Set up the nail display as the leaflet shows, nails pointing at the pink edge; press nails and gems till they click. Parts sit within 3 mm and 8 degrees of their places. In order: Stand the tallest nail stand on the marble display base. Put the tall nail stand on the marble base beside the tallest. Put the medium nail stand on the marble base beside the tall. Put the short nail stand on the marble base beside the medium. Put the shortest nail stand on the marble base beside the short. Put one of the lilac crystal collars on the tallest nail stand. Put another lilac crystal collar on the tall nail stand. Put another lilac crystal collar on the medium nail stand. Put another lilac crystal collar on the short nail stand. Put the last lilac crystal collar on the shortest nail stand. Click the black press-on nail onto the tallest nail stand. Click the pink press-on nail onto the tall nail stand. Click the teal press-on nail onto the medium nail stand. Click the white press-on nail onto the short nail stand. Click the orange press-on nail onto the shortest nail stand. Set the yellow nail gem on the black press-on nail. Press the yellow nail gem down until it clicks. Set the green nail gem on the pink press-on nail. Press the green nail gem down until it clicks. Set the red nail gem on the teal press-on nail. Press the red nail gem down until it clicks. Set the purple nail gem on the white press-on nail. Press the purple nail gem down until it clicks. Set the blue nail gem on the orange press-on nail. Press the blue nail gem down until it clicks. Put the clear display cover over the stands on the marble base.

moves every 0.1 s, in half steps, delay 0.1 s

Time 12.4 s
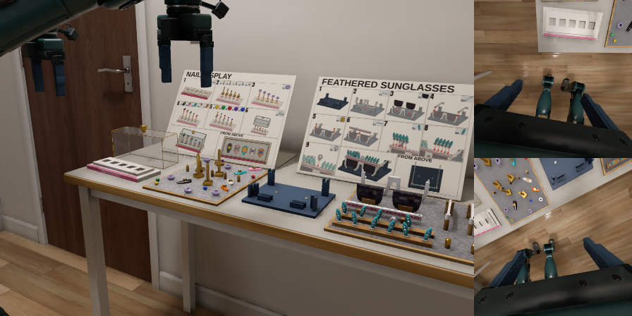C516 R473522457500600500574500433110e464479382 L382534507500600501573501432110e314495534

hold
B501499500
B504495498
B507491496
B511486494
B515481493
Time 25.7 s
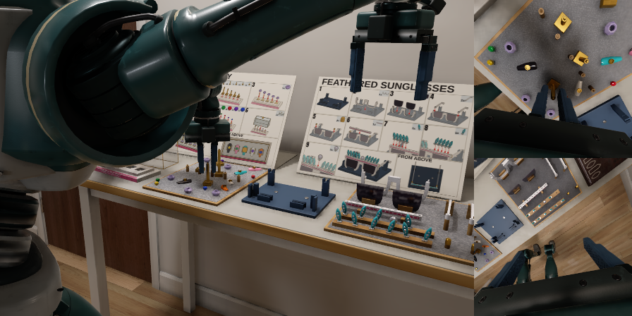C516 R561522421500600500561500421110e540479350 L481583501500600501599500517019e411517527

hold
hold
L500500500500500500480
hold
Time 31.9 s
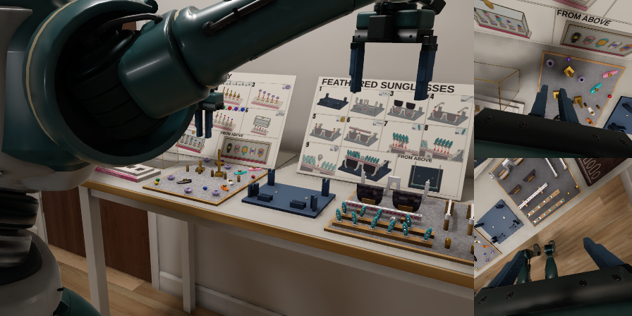C516 R561522421500600500561500421110e540479350 L478571542499600500584501446020e405512528

L529532505
L511516502
hold
L498500501
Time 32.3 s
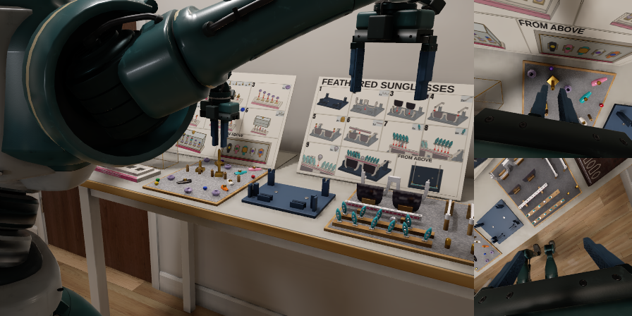C516 R561522421500600500561500421110e540479350 L486577543499600501582501443020e414515527

hold
hold
hold
L498500501
hold
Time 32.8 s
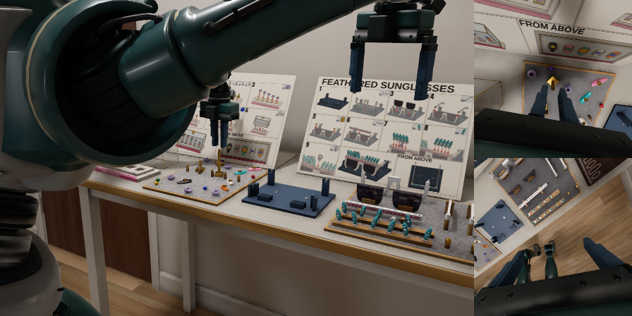C516 R561522421500600500561500421110e540479350 L486577543499600501582501443020e413515527

hold
hold
L500514500500498500500
L500528500500496500500
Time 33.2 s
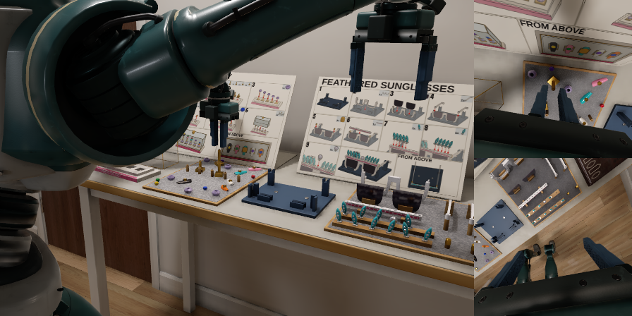C516 R561522421500600500561500421110e540479350 L486577543499600501582501443020e413515527

L500536500
L500532500
L500524500
L500518500
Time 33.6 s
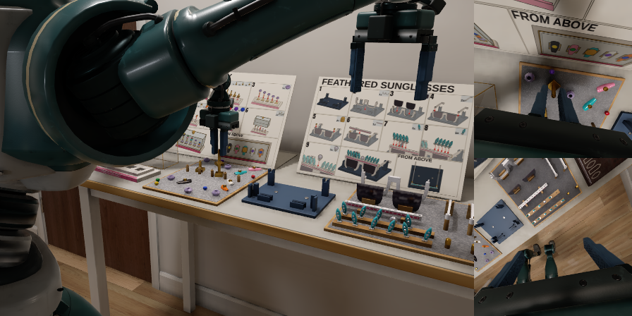C516 R561522421500600500561500421110e540479350 L486584543499600501583501444020e414517526

L500510500
L500504500
hold
L500500500499500498480
hold
